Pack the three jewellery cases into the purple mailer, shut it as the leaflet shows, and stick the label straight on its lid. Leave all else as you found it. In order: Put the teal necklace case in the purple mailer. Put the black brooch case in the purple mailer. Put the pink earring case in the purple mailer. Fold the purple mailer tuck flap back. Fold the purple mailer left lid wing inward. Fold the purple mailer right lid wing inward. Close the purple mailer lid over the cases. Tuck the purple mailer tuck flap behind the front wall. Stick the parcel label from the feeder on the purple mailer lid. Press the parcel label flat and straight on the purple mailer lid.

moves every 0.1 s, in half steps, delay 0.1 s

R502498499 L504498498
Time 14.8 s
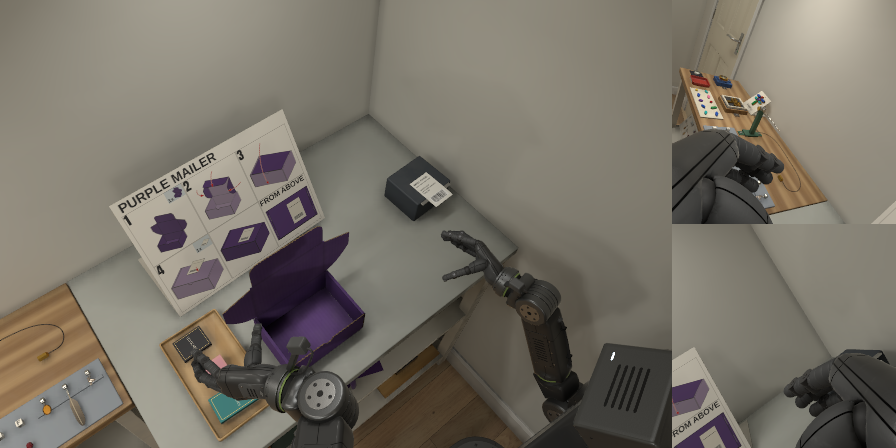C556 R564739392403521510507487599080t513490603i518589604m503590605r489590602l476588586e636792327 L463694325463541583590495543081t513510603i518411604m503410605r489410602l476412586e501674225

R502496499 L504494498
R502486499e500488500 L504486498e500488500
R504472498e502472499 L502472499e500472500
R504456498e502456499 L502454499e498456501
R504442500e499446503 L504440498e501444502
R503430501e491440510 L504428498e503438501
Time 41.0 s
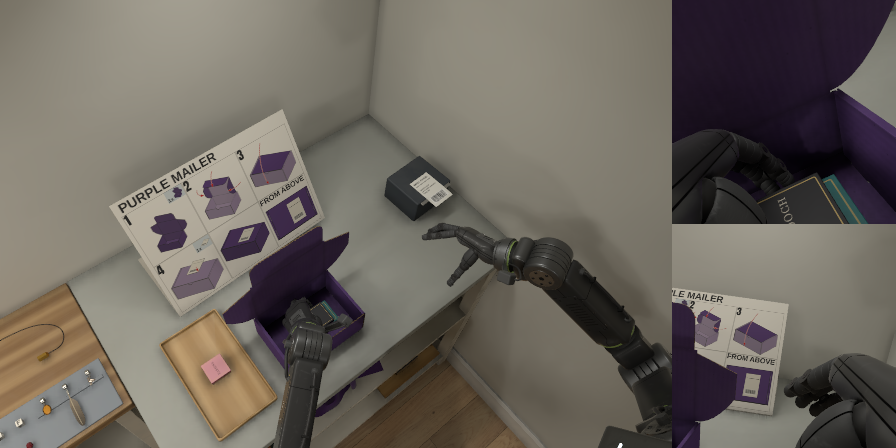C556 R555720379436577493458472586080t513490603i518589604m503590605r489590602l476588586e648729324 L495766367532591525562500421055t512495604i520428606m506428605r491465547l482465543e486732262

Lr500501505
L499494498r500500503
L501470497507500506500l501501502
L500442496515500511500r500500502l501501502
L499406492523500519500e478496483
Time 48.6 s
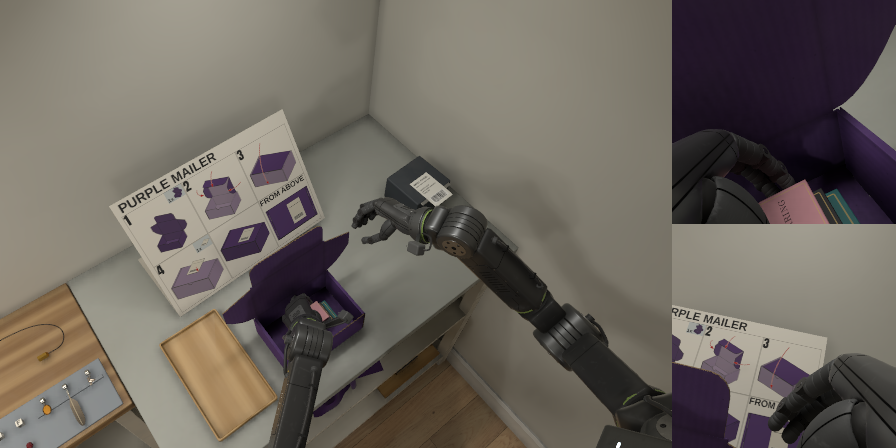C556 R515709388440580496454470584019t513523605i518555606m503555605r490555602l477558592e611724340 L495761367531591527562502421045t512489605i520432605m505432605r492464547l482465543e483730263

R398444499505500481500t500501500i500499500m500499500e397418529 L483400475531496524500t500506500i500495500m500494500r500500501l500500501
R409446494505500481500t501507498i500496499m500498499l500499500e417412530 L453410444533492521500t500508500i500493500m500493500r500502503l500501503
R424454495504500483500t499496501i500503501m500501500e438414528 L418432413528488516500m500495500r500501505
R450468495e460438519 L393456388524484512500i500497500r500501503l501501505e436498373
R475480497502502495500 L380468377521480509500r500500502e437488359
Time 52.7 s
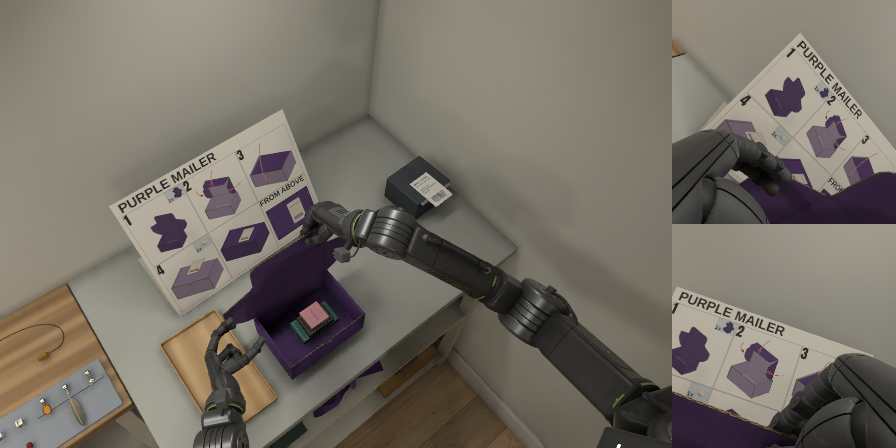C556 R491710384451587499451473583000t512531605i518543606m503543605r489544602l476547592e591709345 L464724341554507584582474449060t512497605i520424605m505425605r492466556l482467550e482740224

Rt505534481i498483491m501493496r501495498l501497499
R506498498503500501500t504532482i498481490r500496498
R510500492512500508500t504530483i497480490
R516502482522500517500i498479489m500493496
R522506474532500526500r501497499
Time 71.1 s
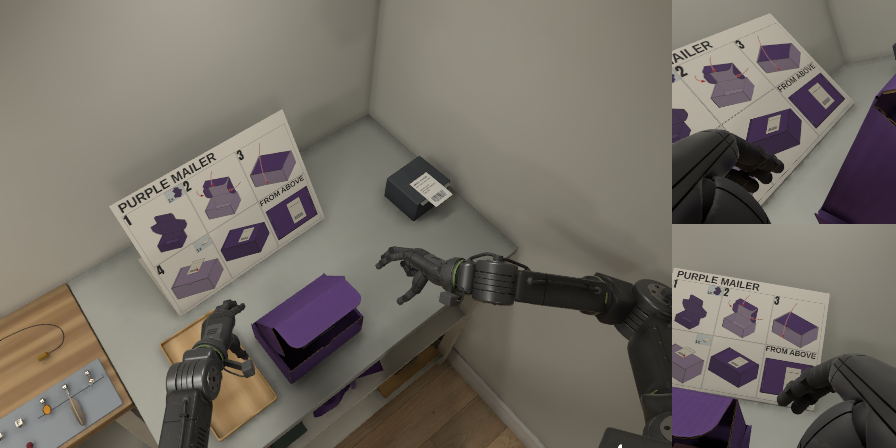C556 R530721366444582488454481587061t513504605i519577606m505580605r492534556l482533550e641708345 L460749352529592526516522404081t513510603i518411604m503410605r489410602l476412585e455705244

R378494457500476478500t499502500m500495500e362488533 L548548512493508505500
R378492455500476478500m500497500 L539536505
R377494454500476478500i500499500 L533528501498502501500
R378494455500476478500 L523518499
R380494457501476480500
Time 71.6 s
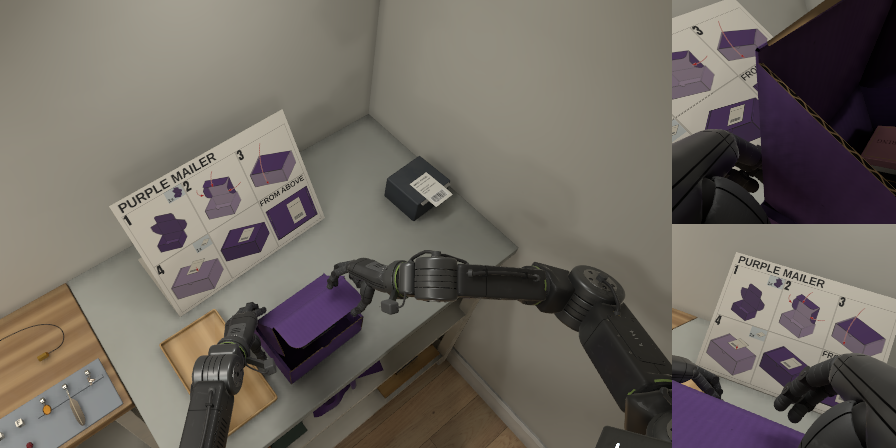C556 R507721357459589479439490579052t512507605i520572605m505572605r492534556l482533550e615707351 L468758355528594521511518402081t513510603i518411604m503410605r489410602l476412585e459709249

R398500458505480487500
R423506460514484496500
R461520462526492511500
R494528466539496525500
R516536465545498535500e547560483
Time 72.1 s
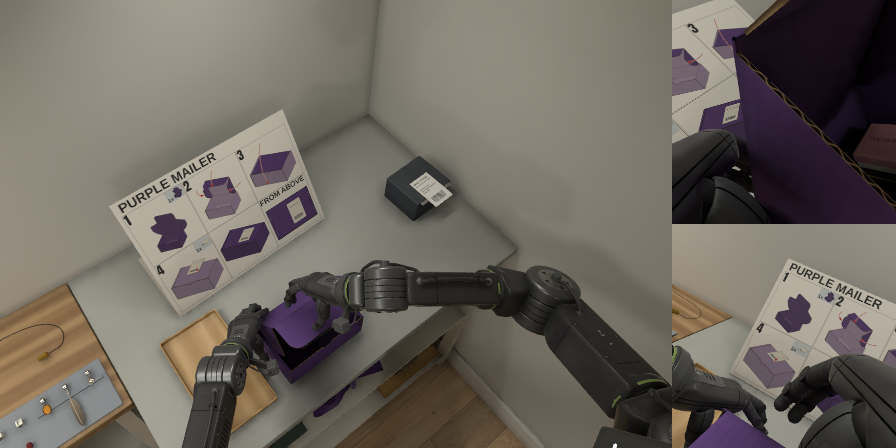C556 R490722350466592482430487570052t512507605i520572605m505572605r492534556l482533550e595704349 L469759355528594521511518402081t513510603i518410604m503410605r489410602l476412585e459709249

R527540465549500540500
R529542464549500540500
R527544467547500539500
R521544472540500533500t501499500 Li500501500
R516550480532500526500
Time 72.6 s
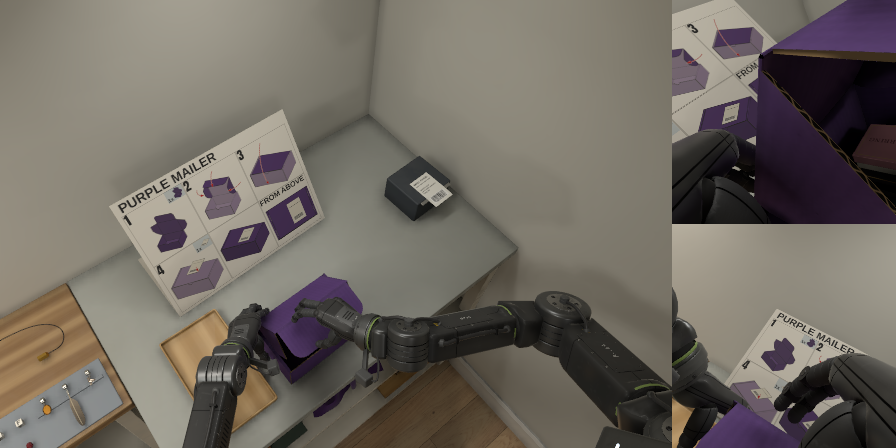C556 R493730345443582510438450560051t512508605i520572605m505572605r492534556l482533550e605717344 L469759355528594521511518402081t513510603i518410604m503410605r489410602l476412585e459709249

R507552491523500519500
R501552502516500513500 Li500501501
R492544512t500499499e501522482
R487534521501500502500
R481522527494500496500 Li501504501
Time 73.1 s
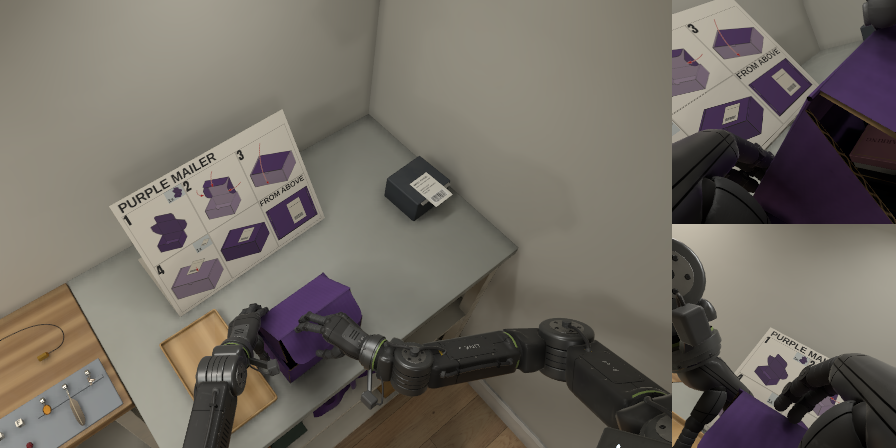C556 R494738344435573521444435552052t513506604i520572605m505571604r492534556l482533550e610728336 L469758355528594521511518402081t513510603i516408603m503410605r489410602l476412585e459709249

R477516533490500491500t499500500
R475510539487500490500 Li503509503
R473510539486500486500m499509503 Li503512505m502504501
R472510537478500483500m500513504 Li503515506m503507501
R474512537470500475500t499502500m500520506 Li503517507m504509502
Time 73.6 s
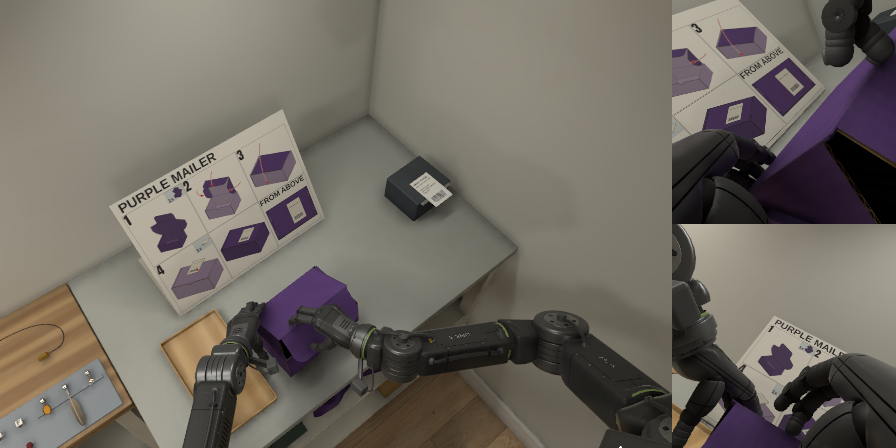C556 R490740349438577516441441556046t513506604i520572605m505557599r492534556l482533550e606725338 L469758355528594521512519403081t513511603i516401600m499403604r489410602l476412585e459710250

R474518537462502470500m500526508 Li504520507m504511502
R475516530458500467500t499503501m500512503 Li502517505m503505501
R487516521464500470500t499505501m500498500e459440528 Li500516504
R494524511471500477500t499509501m500493499e470458517
R502528499487500490500t498513501 Li500515504
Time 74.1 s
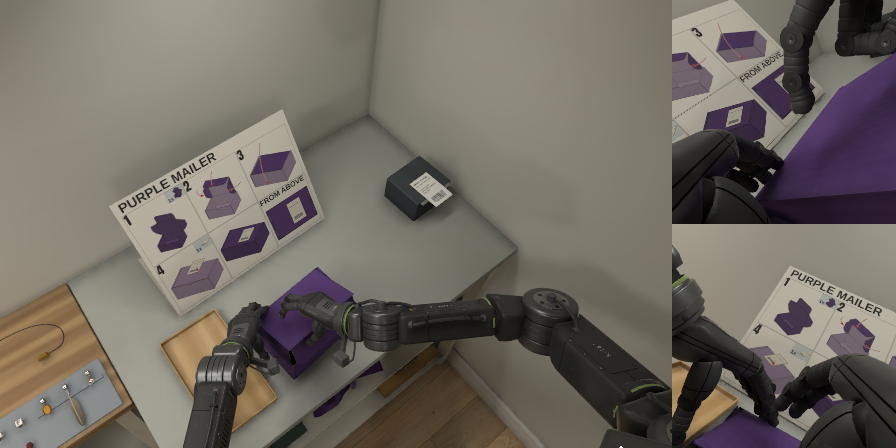C556 R486743354454589496433468567064t514497604i520572605m505576606r492534556l482533550e598715344 L469757355528593522512520403081t513510603i519410604m504412605r489410602l476412585e459709249

R509528490503500503500t498516500 Li499515504m501501500
R516528482518500512500t498518500
R521524476523500519500t498520500 Lm501500500
R519518477514500512500t498519500
R516512480498502501500t499518499 Li498514503
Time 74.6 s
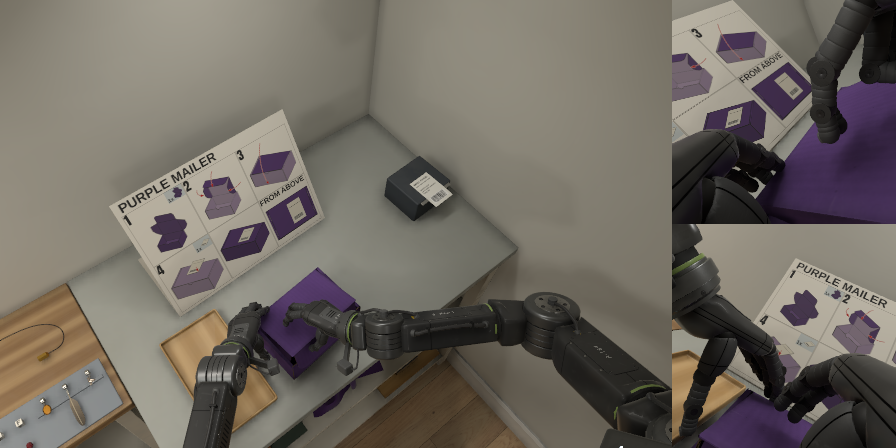C556 R488748351452588499433464565055t513504604i520572605m505572605r492534556l482533550e600717343 L469757355528593522511520403081t513510603i519411604m504412605r489410602l476412585e459709249

R512508486480502484500 Lm500499500
R508506492464500471500
R505506496457500464500t500507500 Li498513503m499499500
R503510497452500463500t500504500
R501520497458500467500t500502500m500499500e462460513 Li497512502
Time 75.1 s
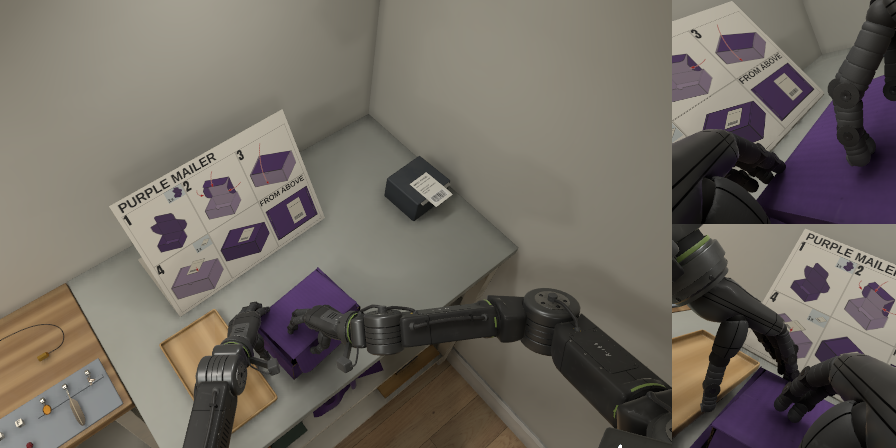C556 R491751348464592485430484570044t512515604i520572605m505573605r492534556l482533550e599715344 L470757355528593522511520403081t513510603i519412605m504411605r489410602l476412585e459709249

R501522497468500474500t500502500i500497500m500497500 L500506496
R505498496480498484500t501497500i500495500m500495500 L491492493i497512502
R514468496492500492500i500492500m500493500 L481474491
R533448512504502500500t501496500i500489500m499488500 L474454485498500501500i497512502
R555434540518504508500i500490500m500488500 L477434477501502502500i498508502
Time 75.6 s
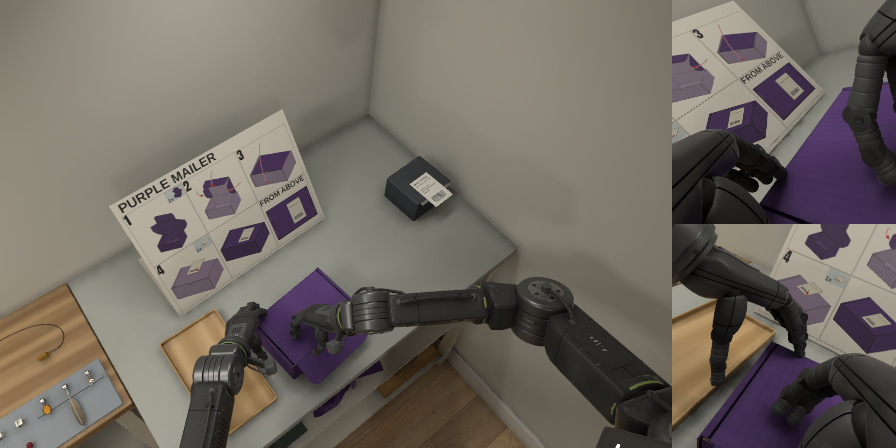C556 R492751348476592470429505571039t513515604i520566605m506568605r492534556l482533550e595709346 L468756354528594521511519402081t513510603i517421606m503411605r489410602l476412585e458709249

R583444576532508515500i500495500m500495500 L485414465504506505500i500495500e472458464
R603460602541510520500i500497500m500495500 L494404455506508508500i502488498
R615478621545512520500t500504500m500499500l500500499 L498406453506508508500i502488497
R616490629547512519500t501515498i499493498m500494498r500500498l500500498e624500501 L500420459505508507500i502492498
R616500634546512518500t500504500i500499500m500498500r500500499l500499500e614502492 L501446471
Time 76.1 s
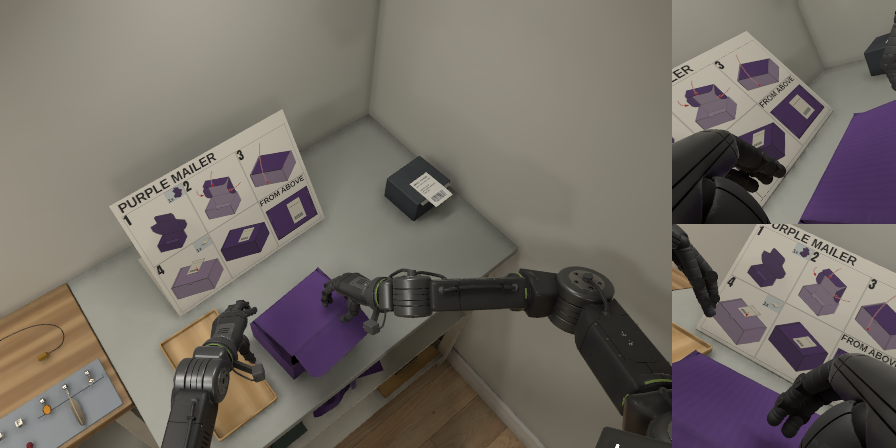C556 R507742365465593492434482573030t513515604i520557605m505558605r492534556l482533550e612707350 L465740348525594523507522403081t513510603i517414605m503411605r489410602l476412585e453702241

R616510634543514515500t500503501e604504485 L502468484i500497499
R617516636540514514500t500503500i500499500m500499500l500500501e591508480
R619520635537514511500t501517496i499492498m499493498r500501498l500501498 L502496495500500500500
R620522632534514510500t499500500i500501500m500500501r500500501l500501500
R623524629532514509500t499497501m500502501 L501500497
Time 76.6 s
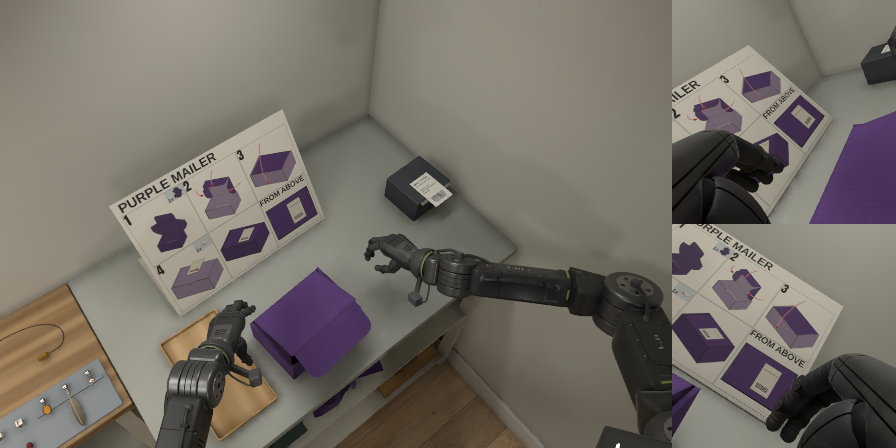C556 R529744393457588521444456570010t514529602i519551604m505553604r492534554l482533549e632708348 L465735345524594524505523403081t513510603i517411604m503411605r489410602l476412585e452699237

R625520624531514507500
R630516619528512506500m500502500
R634508615528510504500
R641500610528510504500
R642490602525508503500
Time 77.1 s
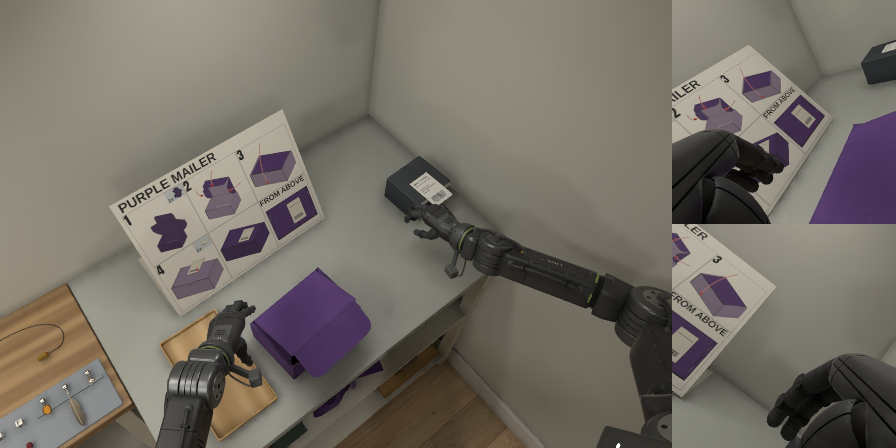C556 R552747418455580540452440564021t512522604i520556605m505556605r492534556l482533550e643711343 L465735345524594524505523403081t513511603i517411604m503411605r489410602l476412585e452699237

R638484592524506501500
R618484575520504501500
R590486556515504500500
R557490533511502500500
hold
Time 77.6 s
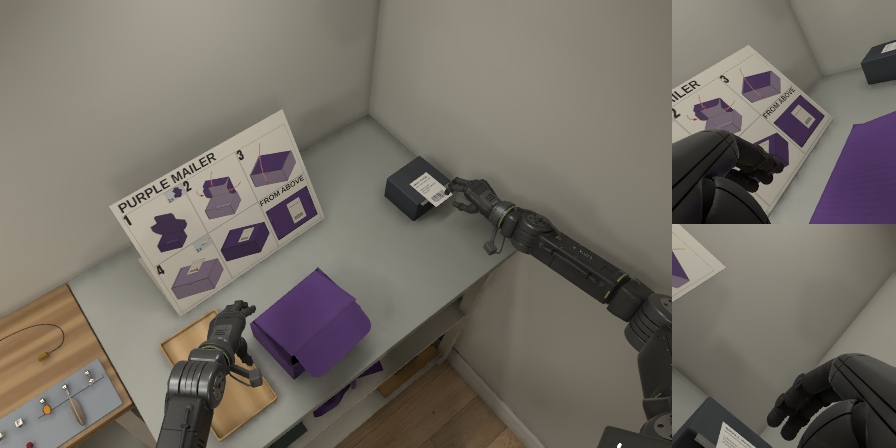C556 R576744435456573552454432557021t512522604i520556605m505556605r492534556l482533550e648712340 L465735345524594524505523403081t513511603i517411604m503411605r489410602l476412585e452699237

hold
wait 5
R498498496 L499498498
hold
hold
R499498498
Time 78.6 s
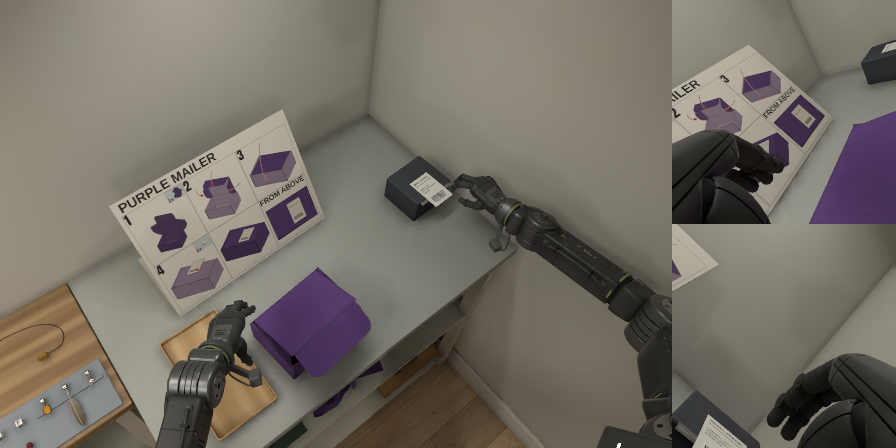C556 R578744436456572554454431556021t512522604i520556605m505556605r492534556l482533550e648713339 L465735345524594524505523403081t513511603i517411604m503411605r489410602l476412585e452699237

hold
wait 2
R486500476502498504500t500494500i500506500m500506500 L501522508499496498500
R468504448503494507500t500489500i500511500m500511500 L500548522497490497500
R442512412505488513500t500484500i500516500m500516500 L501578539495484493500
R424514384507484517500t500482500i500517500m500518500 L502594547495480493500
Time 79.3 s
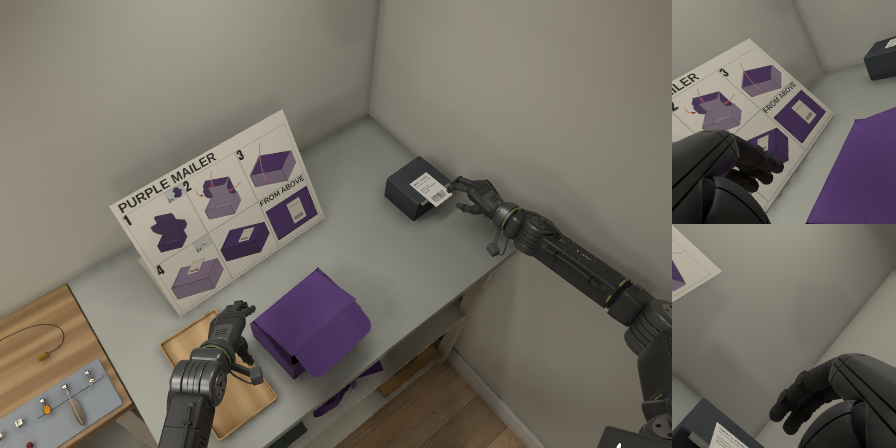C556 R575744432453571553455429554035t512516604i520564605m505564605r492534556l482533550e648714338 L465739347525594523508522403081t513511603i517411604m503411605r489410602l476412585e452700239

R412510366507484517500t500485500i500514500m500514500 L506592545495480493500
R405502355507486517500 L510584539496484495500
R399490351505490513500 L517566530
R397482350502492510500e480562437 L524552521
R394474353e476548452 L526538511500496500500
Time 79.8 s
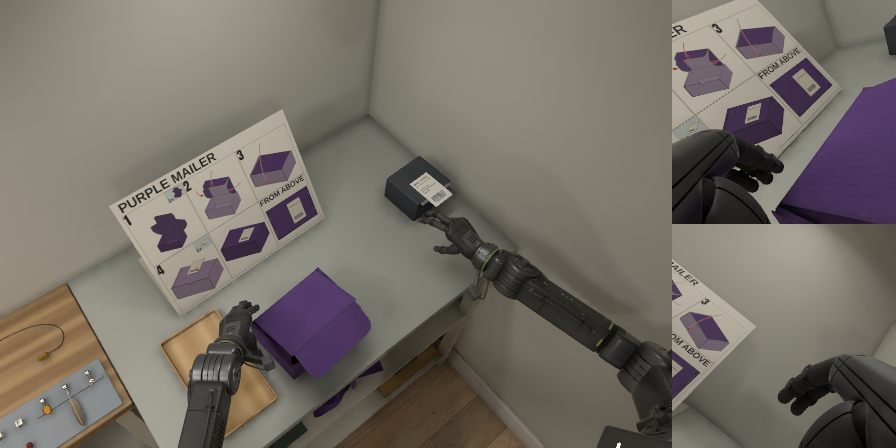C556 R557745406442564551457423548069t512498604i520580605m505580605r492534556l482533550e648729325 L466755355527594523518518403081t513511603i517411604m503411605r489410602l476412585e458708248

R391470357500496504500e468540465 L526530505
R390466359499494503500e458536476 L520518501
R386466361496492500500e449532487
R383468364491488499500e438528496 L506502498
R380474366488484498500e427524502
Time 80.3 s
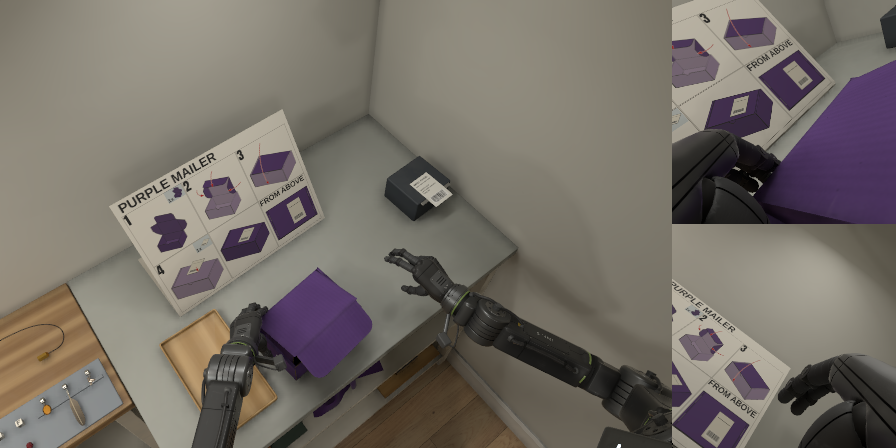C556 R536740379440563549457423547069t512498604i520580605m505580605r492534556l482533550e642738317 L470760356526594523520518404081t513511603i517411604m503411605r489410602l476412585e460711250

R375482370485478500500e419520508
R374490375483474501500e413516510
R375498381481470501500e412510513
R379506390482466503500
R398516410484470502500 Li501501500
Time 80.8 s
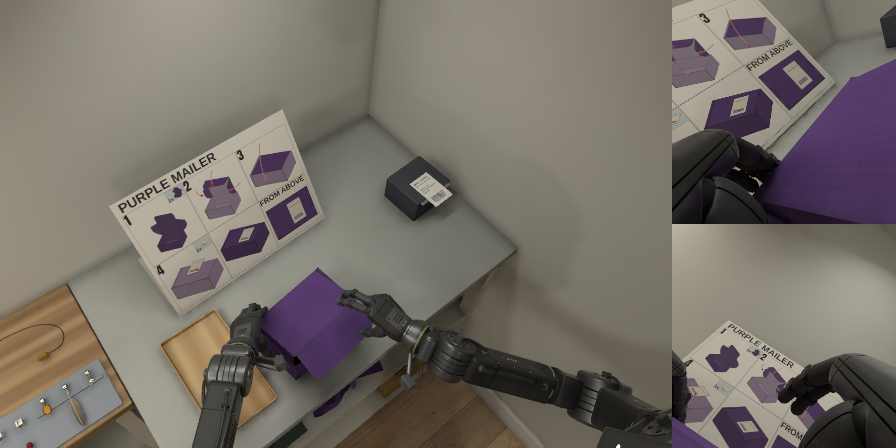C556 R511737354434568533450428548069t512498604i520580605m505580605r492534556l482533550e627742317 L470760356526594523520518404081t513511603i517410604m503411605r489410602l476412585e460711250

R423524434488476503500
R452534463495484504500
R473540487 L504498498
R486546502505496507500 Li500499500
R490546508508498508500
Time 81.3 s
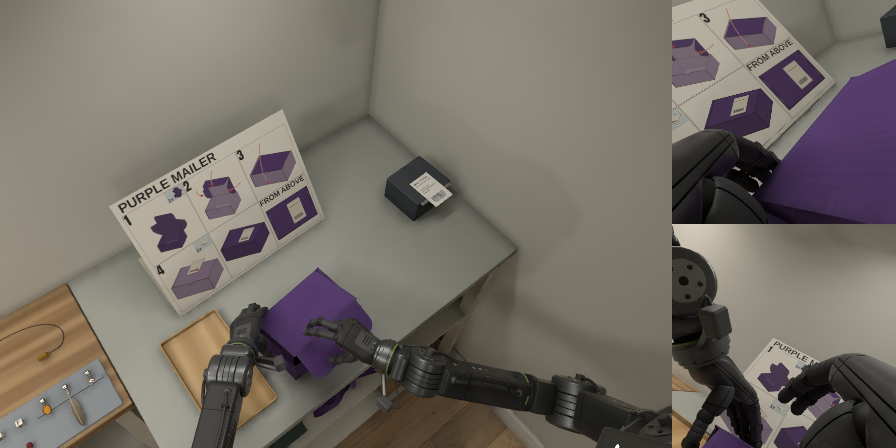C556 R498743343429568520445429545069t512498604i520580605m505580605r492534556l482533550e616744316 L470760356526594523520518404081t513511603i518411604m503411605r489410602l476412585e460711250

R489544511509500511500
R487536516511500511500
R484522518511500511500
R484508520510500509500 Li499501500
R488500514
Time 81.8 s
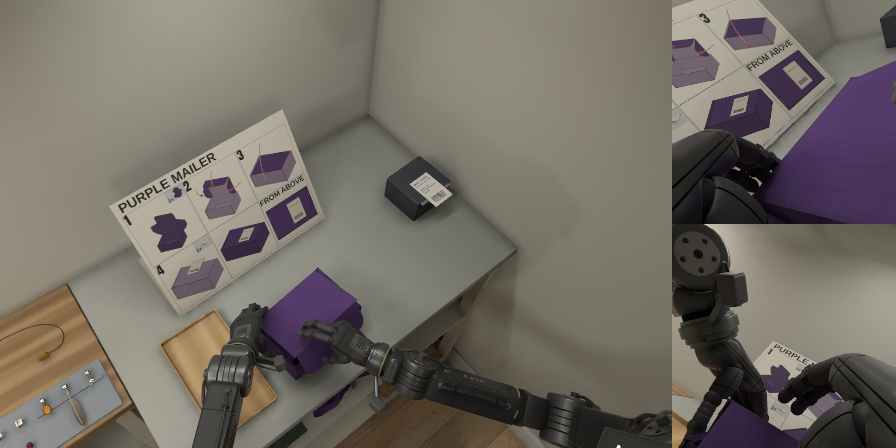C556 R495750346425561523450423540069t513498604i520580605m505580605r492534556l482533550e613747308 L470760356526594523520518404081t513511603i518410604m503411605r489410602l476412585e460711250

Rt500501500
Li500501501
hold
Li501502501
Li501503501
Rt500503501
Li501503501
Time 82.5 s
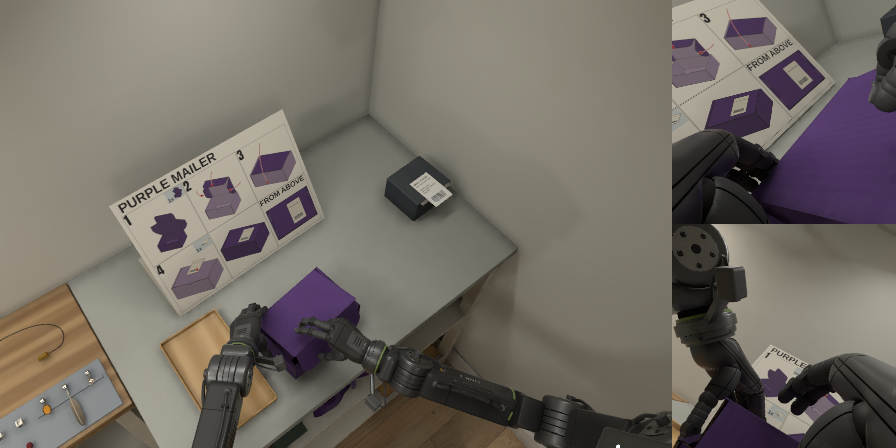C556 R494750348424560525451422539071t513496604i520580605m505580605r492534556l482533550e610748307 L470760356526594523520518404081t513511603i517410604m503411605r489410602l476412585e460711250

R503498501
R503498503t500504500
Li501503501
hold
hold
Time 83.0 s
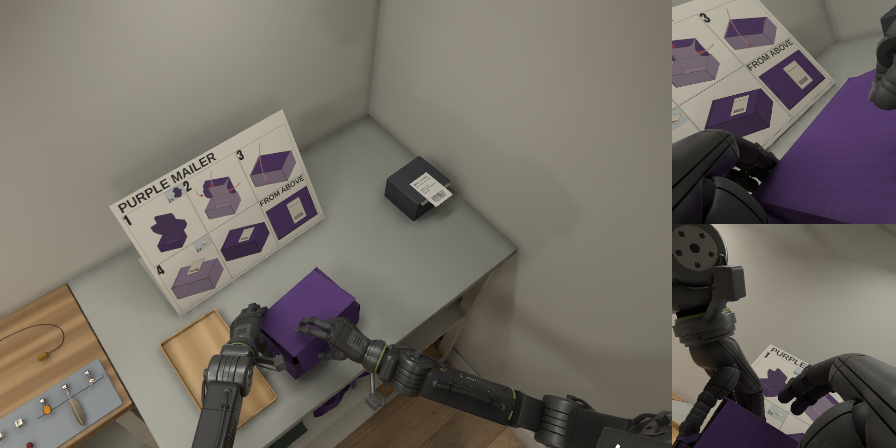C556 R494750348424560525451422539069t513498604i520580605m505580605r492534556l482533550e611747307 L470760356526594523520518404081t513511603i517411604m503411605r489410602l476412585e460711250

Rt499502500 Li501504501
Li501505501
Rt499502501 Li501505501
Rt499502501 Li501505502
Li501505502
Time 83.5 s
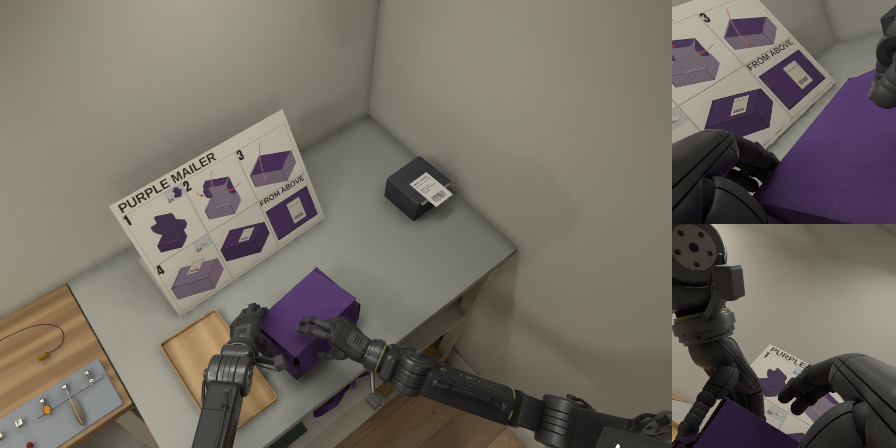C556 R494750348424560525451422539069t513498604i520580605m505580605r492534556l482533550e611747307 L470760356526594523520518404081t513511603i518414604m503411605r489410602l476412585e460711250

Rt499502500 Li501506502
Li500507501
R502500499t499502500 Li500506501
hold
hold
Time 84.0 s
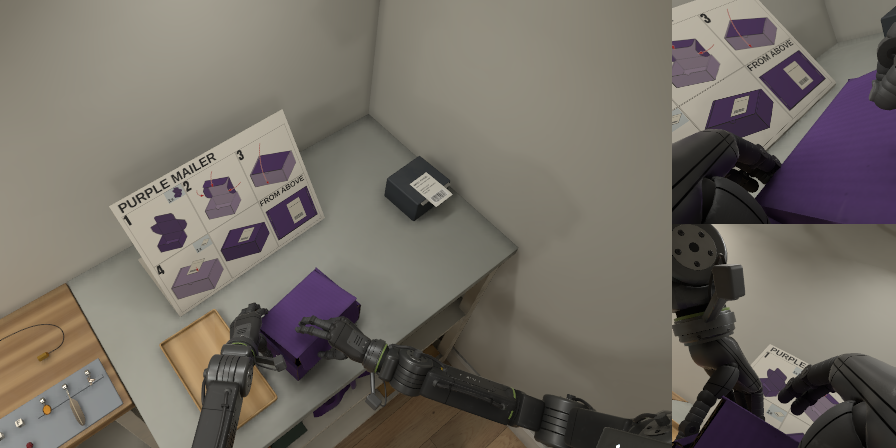C556 R494750348424560525451422539069t512498604i520580605m505580605r492534556l482533550e611747307 L470760356526594523520518404081t513510603i518417606m503411605r489410602l476412585e460711250

R500488504497496499500 Li500504501
R500476511497494497500
R496468517493494494500 Li500505501
R493466520492494492500
R489466520492496490500 Li500505501
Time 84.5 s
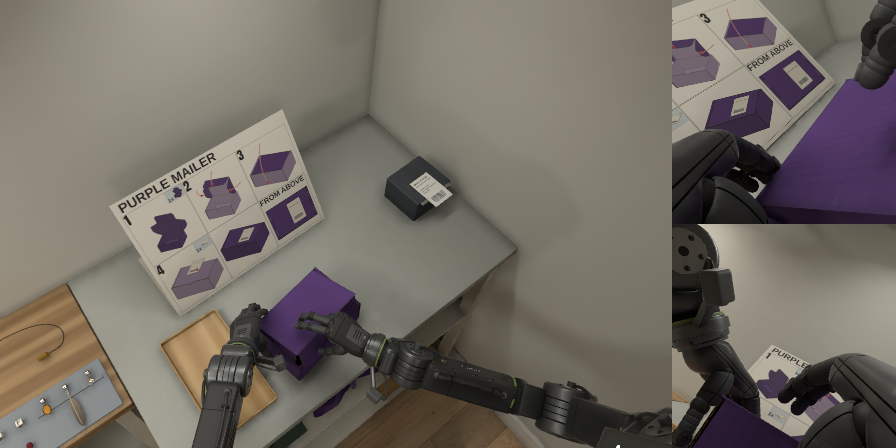C556 R493747349424562522449424539069t513498604i520580605m505580605r492534556l482533550e611745313 L470760356526594523520518404081t513510603i517418606m503411605r489410602l476412585e460711250

R486466519492498490500
R482468520490500491500e483456563
R481470521490500491500e480456560 Li501505501
R478476524490500491500t499505501e475456556
R479480524492500490500t499505501e473460546
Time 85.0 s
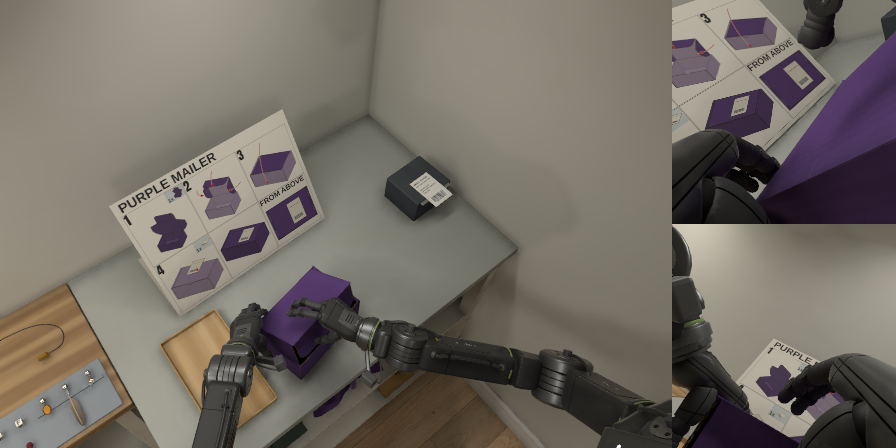C556 R490741353428568517444430543071t512497604i520580605m505580605r492534555l482533550e610738325 L470760356526594523520518404081t513510603i517418606m503411605r489410602l476412585e460711250

R485486515
R491492510496500495500t500505501 Li502506501
hold
hold
R498502501t501505500r500500503
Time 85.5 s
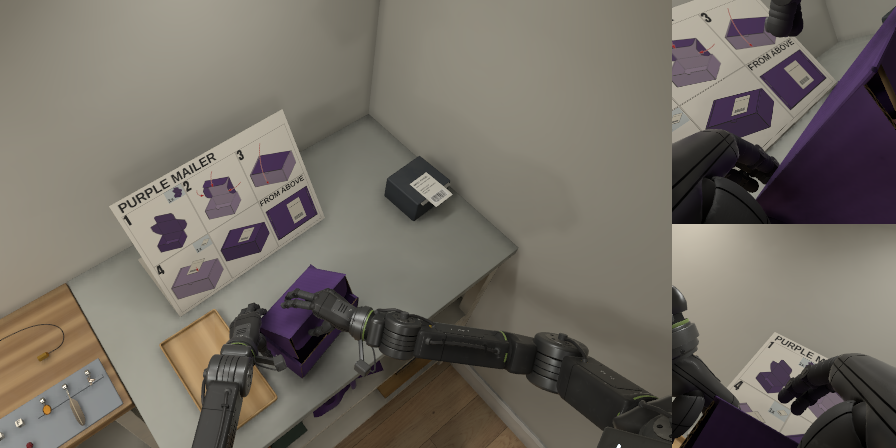C556 R488739356431571515441433546070t512498605i520580605m505580605r492534554l482533550e607732331 L469760356526594523520518404081t513510603i516418606m503411605r489410602l476412585e460711250

Li502507502
Li503507502
hold
Rr499501504
Rt500503501
Li503507501
Rr500501504 Li503506501
hold
Rt500502500r500501504
hold
Rt500501500r500500504 Li502507501
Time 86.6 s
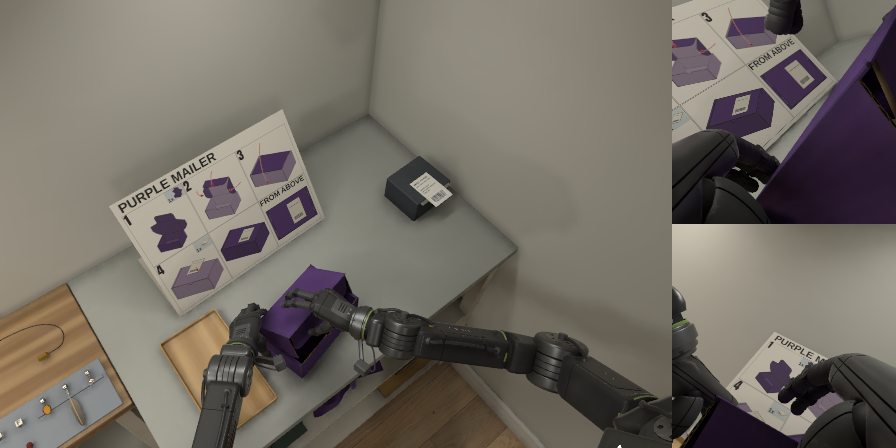C556 R488738356431571515441434546068t513500605i520580605m505580605r492534555l482533550e606732331 L469760356526594523520518404081t513510603i517417606m503411605r489410602l476412585e460711250

hold
Rr500500505 Li502507502
Rt500501500 Li502509502
Li502509502
Rt501500500 Li503508501
Li503507501
hold
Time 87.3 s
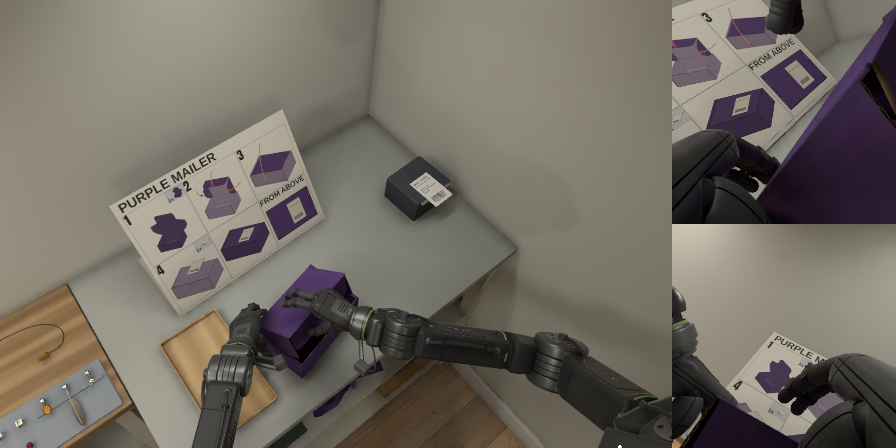C556 R488738356431571515441434546069t513499604i520580605m505580605r492533555l482533550e606732331 L469760356526594523520518404081t513510603i517418606m503411605r489410602l476412585e460711250

Rt500501500
Rr500501504
hold
hold
hold
Rr499501504
hold
hold
Rt499501501
hold
Rr500502504
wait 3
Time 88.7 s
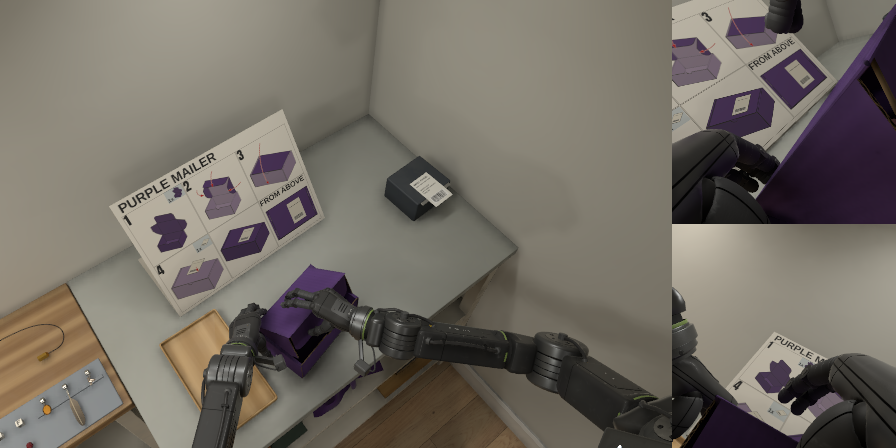C556 R488738356431571515441434546069t513498605i520580605m505580605r492534555l482533550e606732331 L469760356526594523521518404081t513510603i517417606m503411605r489410602l476412585e460711250

Rt500501500
hold
Rt500501499r500500503
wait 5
Rr500500504
Rt499502501
hold
hold
hold
hold
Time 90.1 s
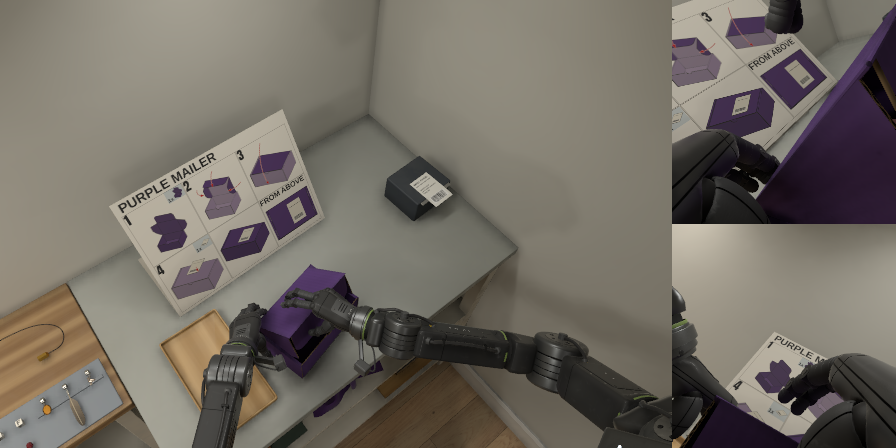C556 R488738356431571515441434546070t513497605i520580605m505580605r492534555l482533550e606732331 L469760356526594523520518404081t513510603i517417606m503411605r489410602l476412585e460711250

hold
Rt499503500r499500504
hold
hold
hold
hold
Rr500501504
hold
hold
hold
Rr500501504
Rt500503501
hold
Rr500501504
hold
Rt500502500
hold
hold
hold
hold
Rr500500503
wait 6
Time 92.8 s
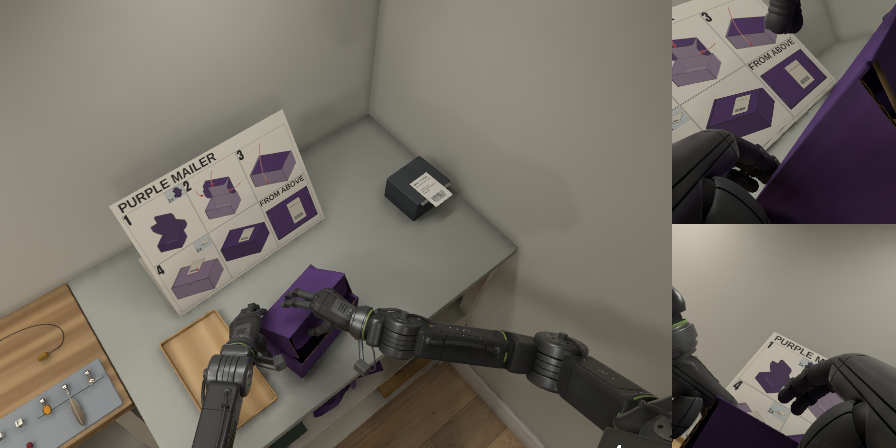C556 R488738356431571515441434546069t513498605i520580605m505580605r491533555l482533550e606732331 L469760356526594523521518404081t513510603i517417606m503411605r489410602l476412585e460711250

Rr500501504
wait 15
Rr499500504
hold
hold
hold
hold
Rt499502500r500501503
hold
hold
hold
hold
hold
hold
Rr500500504
R497506499498496501500
R497514497494490496500t500503500
R497524497489482489500
R495532498484480483500
R496534500480482478500
R502532499477488475500r500500499 Li500504501
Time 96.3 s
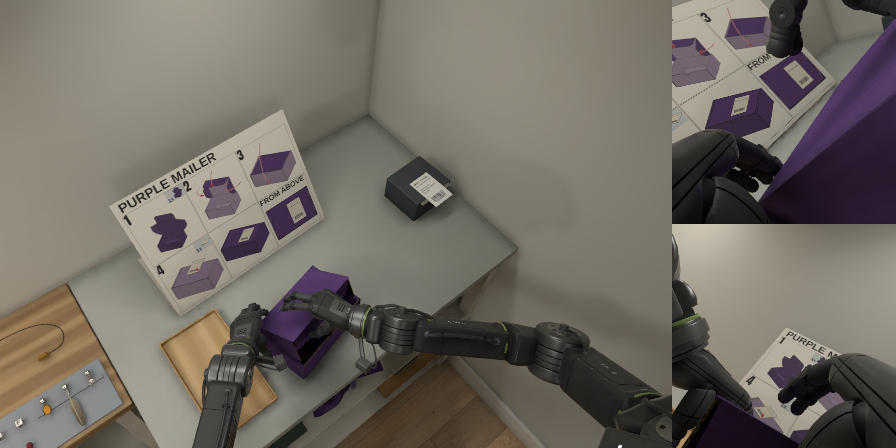C556 R487741355434574507435438544068t513499604i520580605m505580605r491534558l482533550e607728336 L470760356526594523520518404081t513510603i519420606m503411605r489410602l476412585e460711250

R506534498475494471500t500501501
R507532495473498466500r500500499
R511526491471498460500 Li499504501
R517518489467500457500t500501500r500500498 Li499503500
R520512485464498454500 Li499501500
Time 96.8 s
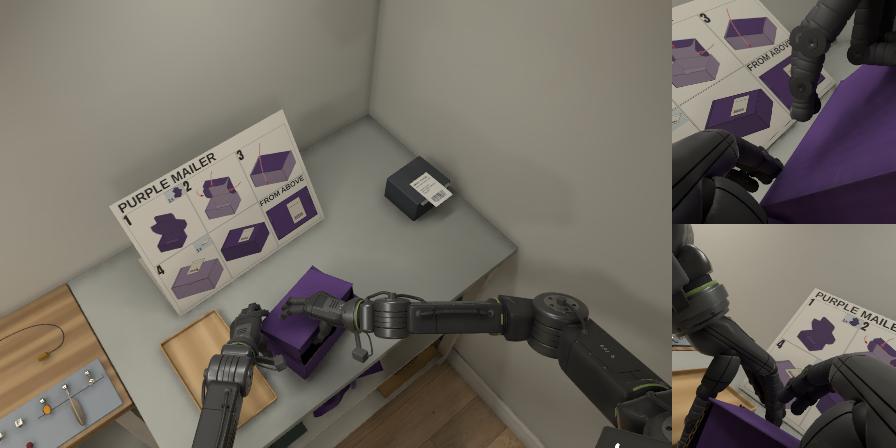C556 R488748354450586491423460550069t512498605i520580605m505580605r492534556l482533550e604717344 L470760356526594523520518404081t513510603i519422607m503411605r489410602l476412585e460711250

R522510485463500453500 Li499499499
R520512485463500453500 Li500493499
R518520486469500461500 Li500489498
R514522488477498471500t500503500i500496500m500496500 L501496497i500490498
R514498488486498482500t500508500i500491500m500490500e485478506 L493488499
